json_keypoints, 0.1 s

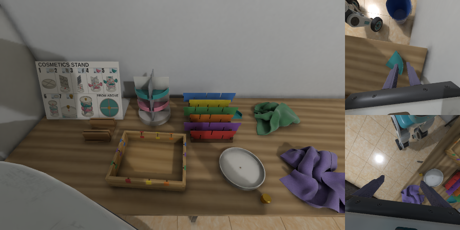R 310 -290 344, 0 0 -100, 58 81 0, 128. L 37 696 58, 0 0 -100, -70 72 0, 29. Base. Camera 143 38 583, 64 33 -69, 46 -89 0
{"right": {"points": [309.9, -290.2, 463.7, 267.0, -350.4, 343.6, 353.3, -230.1, 343.7]}, "left": {"points": [36.2, 696.1, 178.3, 19.6, 713.6, 58.2, 53.6, 678.7, 58.3]}, "base": [0.0, 0.0, 0.000]}

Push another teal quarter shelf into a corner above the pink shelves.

{"right": {"points": [309.9, -290.1, 463.7, 267.0, -350.3, 343.7, 353.2, -230.1, 343.7]}, "left": {"points": [36.4, 696.3, 160.9, 19.9, 713.9, 40.9, 53.8, 679.0, 41.0]}}
